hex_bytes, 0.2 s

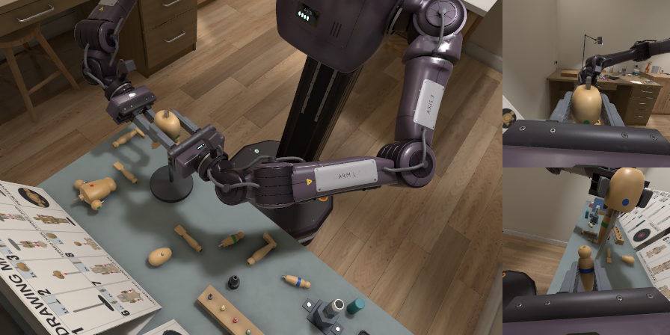R -128 699 566, 73 33 -59, -52 -29 -80, 23. L -100 592 509, -73 1 68, 68 0 73, 46. Base. Camera 827, 11 81 57, 99 -13 0

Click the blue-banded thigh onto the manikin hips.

89C8AE7BA74E9F09D2FFF800800800800800800AAF800800800
